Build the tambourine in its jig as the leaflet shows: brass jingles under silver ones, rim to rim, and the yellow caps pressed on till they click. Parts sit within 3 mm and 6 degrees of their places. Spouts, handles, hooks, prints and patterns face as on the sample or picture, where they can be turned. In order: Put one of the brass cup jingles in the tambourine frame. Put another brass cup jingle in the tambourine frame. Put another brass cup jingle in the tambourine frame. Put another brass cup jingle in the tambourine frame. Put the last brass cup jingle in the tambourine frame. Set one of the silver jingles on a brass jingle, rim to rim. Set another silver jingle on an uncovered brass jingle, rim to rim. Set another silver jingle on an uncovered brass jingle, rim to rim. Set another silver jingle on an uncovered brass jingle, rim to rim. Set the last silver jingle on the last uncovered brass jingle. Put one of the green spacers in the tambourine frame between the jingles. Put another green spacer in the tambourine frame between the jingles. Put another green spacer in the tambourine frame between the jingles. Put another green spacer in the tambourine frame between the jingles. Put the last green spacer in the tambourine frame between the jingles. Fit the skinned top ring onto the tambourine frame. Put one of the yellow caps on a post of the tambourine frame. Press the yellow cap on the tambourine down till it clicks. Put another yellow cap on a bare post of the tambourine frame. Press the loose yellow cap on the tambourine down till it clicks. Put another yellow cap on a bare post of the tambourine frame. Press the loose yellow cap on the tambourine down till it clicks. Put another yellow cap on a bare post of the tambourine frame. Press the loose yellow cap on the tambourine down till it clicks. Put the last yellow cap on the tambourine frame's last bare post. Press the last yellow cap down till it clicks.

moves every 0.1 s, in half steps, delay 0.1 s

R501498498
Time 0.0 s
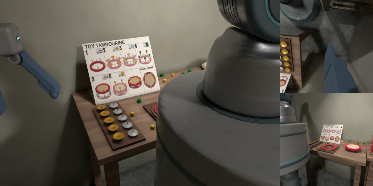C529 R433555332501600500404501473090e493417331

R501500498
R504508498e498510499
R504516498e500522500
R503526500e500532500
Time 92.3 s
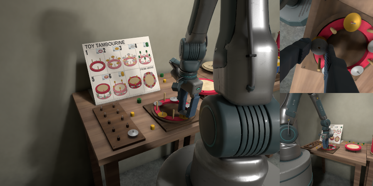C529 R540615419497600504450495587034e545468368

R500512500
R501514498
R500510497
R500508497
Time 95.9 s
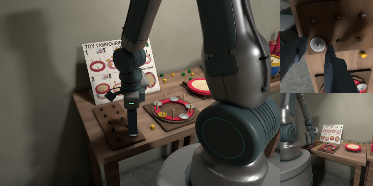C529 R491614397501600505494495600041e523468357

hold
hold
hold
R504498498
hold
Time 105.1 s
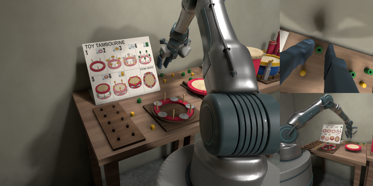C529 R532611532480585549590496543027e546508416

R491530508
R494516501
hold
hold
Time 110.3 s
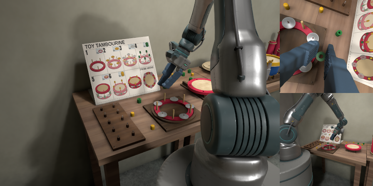C529 R520603450448583480457495590017e550483394

R499504489
hold
hold
R498502496494500501500
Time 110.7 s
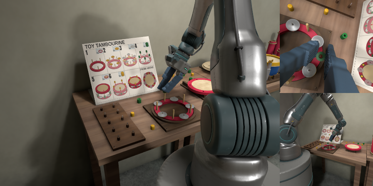C529 R520605448449583480457495590017e550483393

R499506494488500498500
R501514496490500500500
R500518497
R500524497500500500500
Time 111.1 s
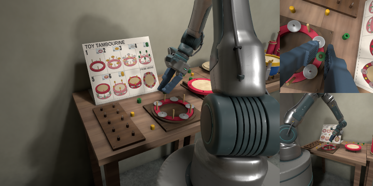C529 R520607447449582474457501590017e550486397

R500526497
R500528497
R498526499
R498520499
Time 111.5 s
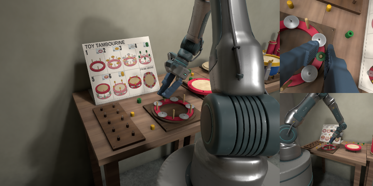C529 R520613447449582474457501590017e550488400

R500510497
R500502497
hold
R498498499
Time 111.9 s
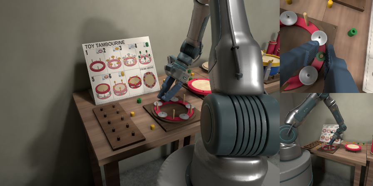C529 R520616447449582475457501590017e550490402

hold
R498498499500500500510
R498498499500500500509
hold
R500498497
hold
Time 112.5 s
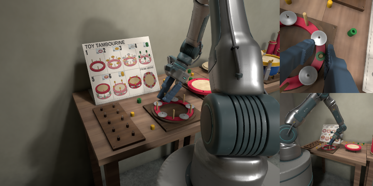C529 R520616447449582474457501590027e550490402

R500494500
R499488502
R497474500
R499462502501498498500
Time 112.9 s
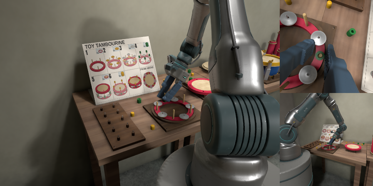C529 R520614447449582475457501590027e550489400

R509458517504492495500
R519462538506486492500
R526470554507478488500
R530478559510472485500
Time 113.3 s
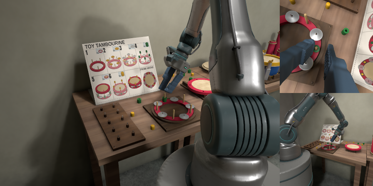C529 R524606455456586473448500585027e549488400

R532488563512470484500
R533494565515470484500
R533500565517470485500
R530500565518468486500
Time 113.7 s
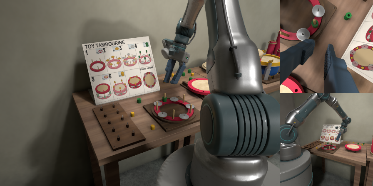C529 R531605469473593474429499571027e548494405

R530500565517468488500
R532498566517470488500
R532498566519470489500
R530498565520470491500
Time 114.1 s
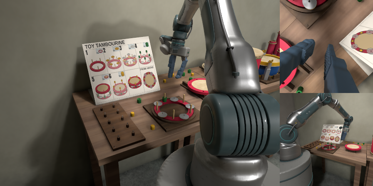C529 R538605484486597481414498552027e547500411

R531498568522470492500
R531498568522470492500
R531500568521470493500
R528498568522470495500
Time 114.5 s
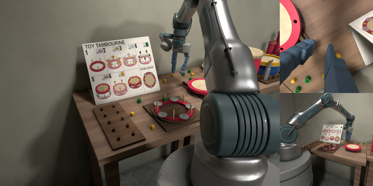C529 R545605500494600494405497530027e548505415

R529500566524470496500
R528502568522470497500
R526508567521470499500
R527514565523470500500
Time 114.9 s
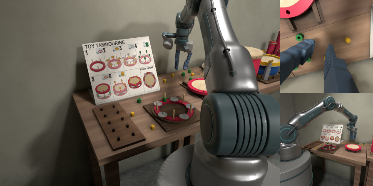C529 R551607515496600508400495507027e550512419

R526522561523470500500
R522528559522470502500
R521530555518478504500
R518530548513486503500
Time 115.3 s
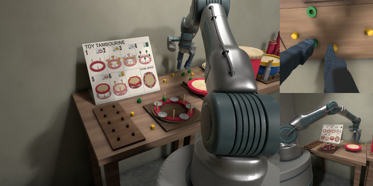C529 R557613528491597521401494485027e555521423

R512522533507492501500
R508512519
R503502505
R501500498
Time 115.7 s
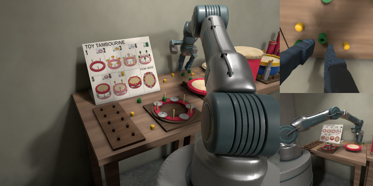C529 R559617534490597523402494481027e556529426

hold
hold
R498506499
R498516499
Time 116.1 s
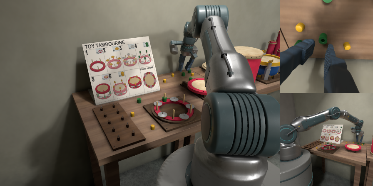C529 R559618534490597524402494481027e556529427

R500524497
R500526497
R500518497
R501508498
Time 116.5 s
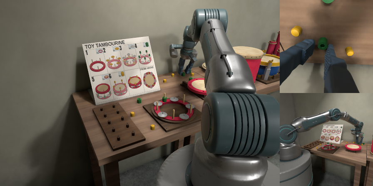C529 R559623534490597524402494481027e556532427

hold
hold
R498498496500500500488
hold
hold
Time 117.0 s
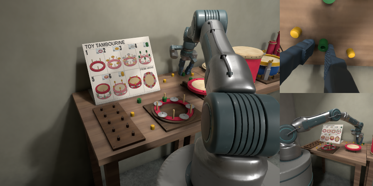C529 R559624534490597524402494481027e557532428

hold
R500498497500500500493
hold
R500496497
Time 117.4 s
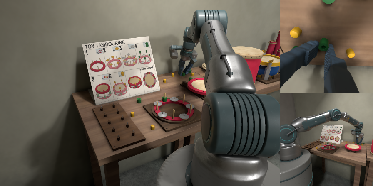C529 R559624534490597523402494481017e557532428

R500486497
R499472494
R495452481500496500500
R491438463500492500500
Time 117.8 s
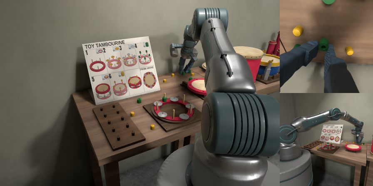C529 R559619532490597523402494480017e556528426

R488426442500486500500
R484428426500482500500
R481444411500480500500
R480466400497480500500
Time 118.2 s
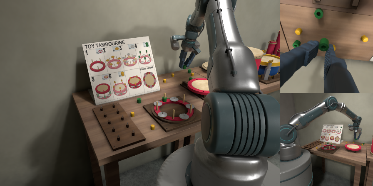C529 R556605518487596523405495469017e555505414

R479484394497480500500
R478494393497480500500
R477498390498480499500
R479498391500480500500
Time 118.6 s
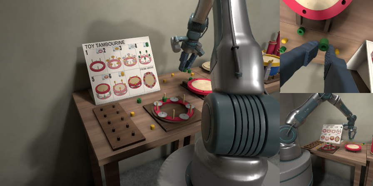C529 R552603495484596521411495455017e554489400

R478498393499480502500
R478498393497480500500
R478498393497480500500
R478498393497480500500
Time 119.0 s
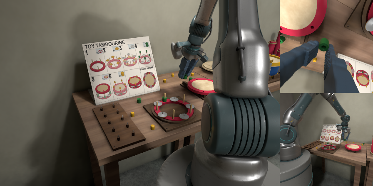C529 R547603471480596518419495442017e552478387

R479500394498480499500
R480504400498482499500
R483510415499486502500
R487512433499492502500
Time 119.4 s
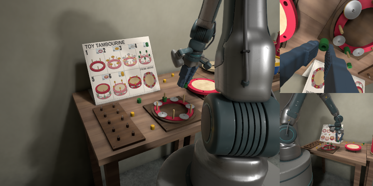C529 R543604450478596516427495432017e551472376

R492510455
R494506472
R497502488
hold
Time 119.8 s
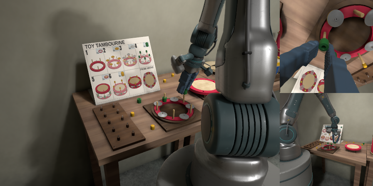C529 R542606444478596515428494431017e551470373

hold
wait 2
R501500498
hold
hold
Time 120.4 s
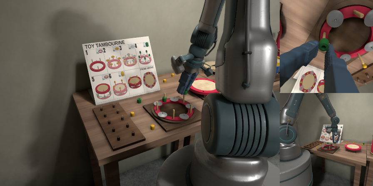C529 R542606444478596515428494431017e551470373

hold
R499500502501498498500
R498506503
R497514500501500498500
R498518499
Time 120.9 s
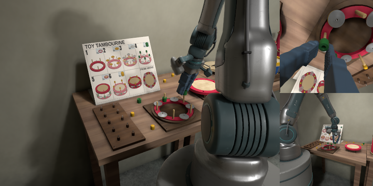C529 R542608444479597515428495431017e551471375

R500522497
R500526497
R501528498
R500526497
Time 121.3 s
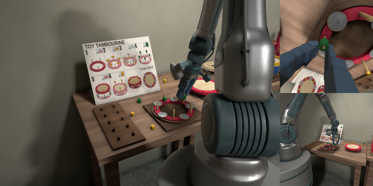C529 R542614444479597515428495431017e551474379

R498518499
R498510499
R500504497
hold
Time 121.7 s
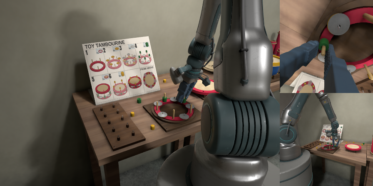C529 R542617444479597515428495431017e551475382

hold
hold
R498498499500500500510
hold
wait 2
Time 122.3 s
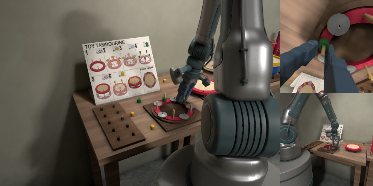C529 R542617444479597515428495431028e551475382

R500496497
R498492496
R498482496
R498468496
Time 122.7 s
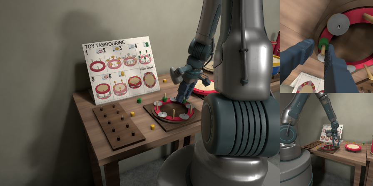C529 R541617444479597515428495431027e551475382

R500450497
R498432499498500499500
R504428514
R515432545497502498500
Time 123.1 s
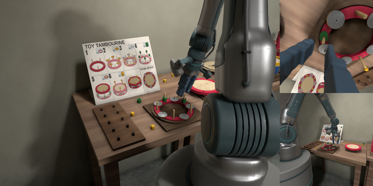C529 R541605444479597515428495431027e550470372

R527452572495502496500
R532478592495502496500
R534496599497502498500
R536500600497502498500
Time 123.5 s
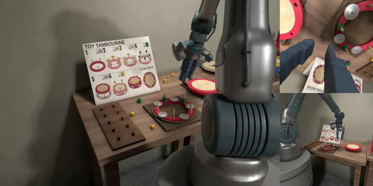C529 R547597461482598512427494432027e552475382

R536498600498502496500
R534498601498502496500
R534498601
R536498600500502497500
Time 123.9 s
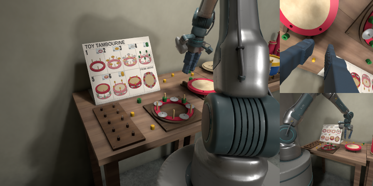C529 R555597484484598509426494433027e556487398

R536498600498502496500
R534500601498502496500
R528522586498502496500
R520556559
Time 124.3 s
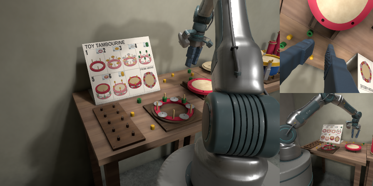C529 R563598506486599506425494434027e559505414

R509574530500500497500
R503570510
R499554502501502498500
R498534499
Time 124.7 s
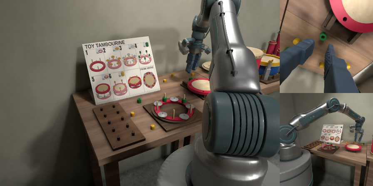C529 R565614512488599505425494434027e560516420

R498518496
hold
hold
hold
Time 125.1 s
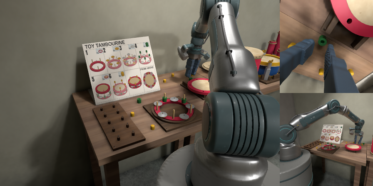C529 R565617512488599505424494435027e560517421

hold
R498506499
R498516499
R500526500
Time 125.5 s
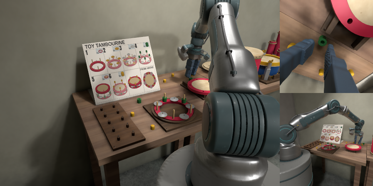C529 R565619512488599505424494435027e560518421

R501526498
R501518498
R501506498
R500500497
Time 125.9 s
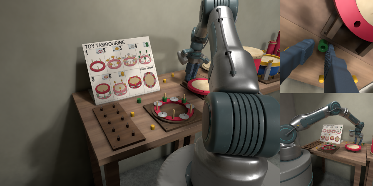C529 R566624512488599505424494435027e560520422

hold
hold
R498498499500500500487
hold
hold
